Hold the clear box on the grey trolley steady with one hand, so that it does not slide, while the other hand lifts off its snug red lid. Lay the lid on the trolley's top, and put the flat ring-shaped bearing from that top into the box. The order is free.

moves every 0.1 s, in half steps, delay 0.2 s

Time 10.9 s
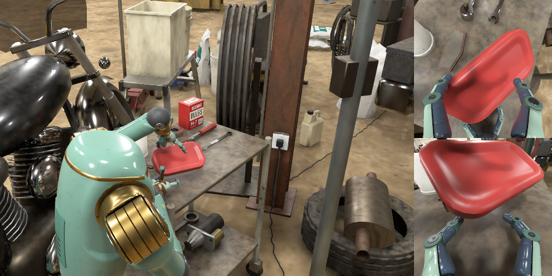C527 R475687535517524596598500483050t500470596i500530597e485686434 L477667549519586548595497469079t500545597i500455597e416664529

L486508524486500492500i500501500e480498493
L486508524486500492500e475490496
L485508522486500492500e481496495
L487510521486500492500
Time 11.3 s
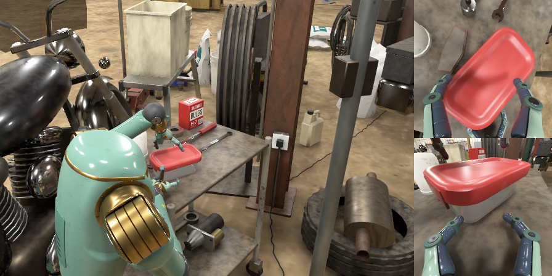C527 R475687535517524596598500483050t500470596i500530597e485686434 L475669554523589539595488470078t500545597i500456597e412664527

L488512520486500492500
L489512517487500493500
L491510512490500494500
L491508509491500496500
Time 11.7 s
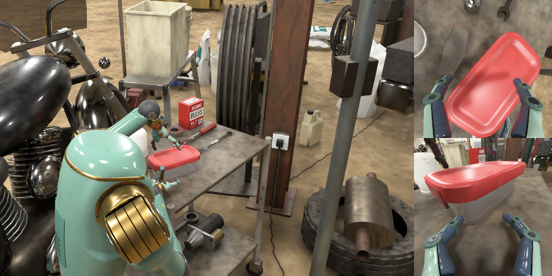C527 R475687535517524596598500483050t500470596i500530597e485686434 L472672559529591529594480472078t500545597i500456597e411666525

L495506507494500497500
L496504505496500497500
hold
L499498498
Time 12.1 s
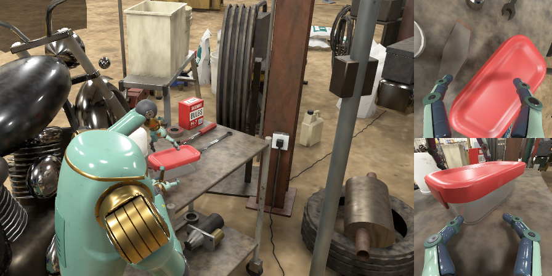C527 R475687535517524596598500483050t500470596i500530597e485686434 L471674561531592524593476473078t500545597i500456597e411667524

hold
hold
R497496486t500494500i500506500 L503492494505508502500t500504500i500493499
R494494473t500484500i500518500 L507488492510518501500t500518491i500481491
R495494466t500483500i500518500 L511486487513526502500
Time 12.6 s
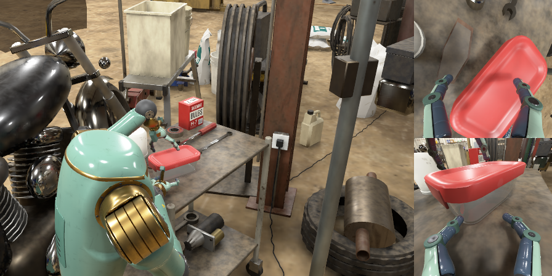C527 R475687534517524596598500483052t500468596i500531597e486686433 L471674561531592525593477471081t500546597i500454597e411667524

R495494466t500487499 L513484486515530503500
R496490468502502499500 L514484483518532504500
R498488471504504500500t500498500 L515486482520532503500
R500490475506506499500 L514490483520532503500
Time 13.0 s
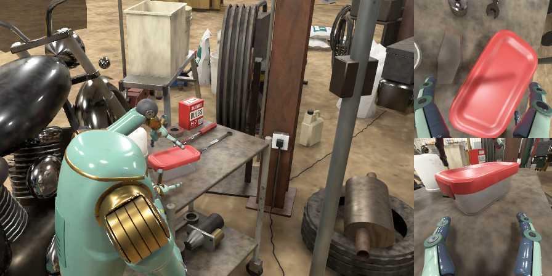C527 R474685528517523596598500482084t500451596i500549597e486689428 L474671558535589528585483450083t500563588i500438589e410665525

R501488477 L515492485517532502500
R501490481503504498500e503504489 L513496486515530503500
R501492486504504500500 L511498487514526501500
R500494491 L508500489513522502500
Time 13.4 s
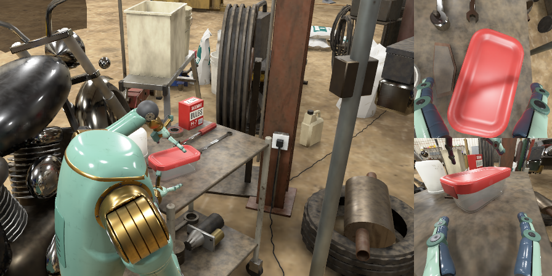C527 R474684523521520596598500479084t500450596i500549597e485691424 L478669556540586531571492430083t500563588i500437588e409664525

L507502492510518501500
L507506492507514501500
L505510493507512501500
L502516495
